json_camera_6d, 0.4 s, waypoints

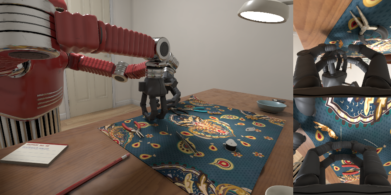R 22 75 567, -2 97 25, 41 24 -88, 0, tips 18 -5 130, 18 5 131, -18 5 130, -18 -4 131. L 63 32 632, -18 84 -51, 97 8 -22, 25, tips 18 21 131, 18 -21 130, -18 -21 131, -18 21 130. Camera 222, 2 -97 -25
{"right": {"position": [0.022, 0.075, 0.567], "rotation": [0.912, -0.084, 0.401, 0.409, 0.241, -0.880], "gripper": 0.000, "thumb": [0.018, -0.005, 0.130], "index": [0.018, 0.005, 0.131], "middle": [-0.018, 0.005, 0.130], "ring": [-0.018, -0.004, 0.131]}, "left": {"position": [0.063, 0.032, 0.632], "rotation": [0.144, 0.533, 0.834, 0.973, 0.077, -0.217], "gripper": 0.025, "thumb": [0.018, 0.021, 0.131], "index": [0.018, -0.021, 0.130], "middle": [-0.018, -0.021, 0.131], "ring": [-0.018, 0.021, 0.130]}}

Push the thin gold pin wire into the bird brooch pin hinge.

{"right": {"position": [0.022, 0.067, 0.566], "rotation": [0.912, -0.085, 0.401, 0.409, 0.241, -0.880], "gripper": 0.000, "thumb": [0.018, 0.002, 0.125], "index": [0.018, -0.007, 0.122], "middle": [-0.018, -0.006, 0.122], "ring": [-0.018, 0.007, 0.122]}, "left": {"position": [0.063, 0.033, 0.633], "rotation": [0.144, 0.533, 0.834, 0.973, 0.077, -0.217], "gripper": 0.025, "thumb": [0.018, 0.021, 0.131], "index": [0.018, -0.021, 0.130], "middle": [-0.018, -0.021, 0.131], "ring": [-0.018, 0.021, 0.130]}}
